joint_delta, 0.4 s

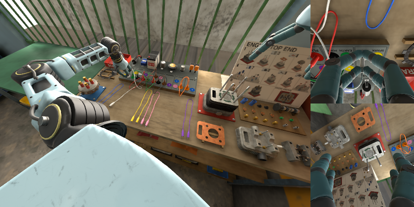R joints 126 -11 -125 23 -39 108 121, 548 -25 1176, 0 0 -100, 0 100 0, 112, tips 19 -66 131, 19 66 131, -19 66 131, -19 -66 131. L joints 123 103 -125 95 -105 72 111, 406 599 885, 27 14 -95, -43 90 2, 0, tips 19 6 131, 19 -6 130, -19 -9 130, -19 9 130. Torso joints 657. Base. Head 43 54. Camera 107 52 1348, 43 40 -81, 68 -74 0

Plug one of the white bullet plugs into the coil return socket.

R494492499484499506496500 L478368467350635570447500t500496498i500507497m500506498r500494497 B500500500
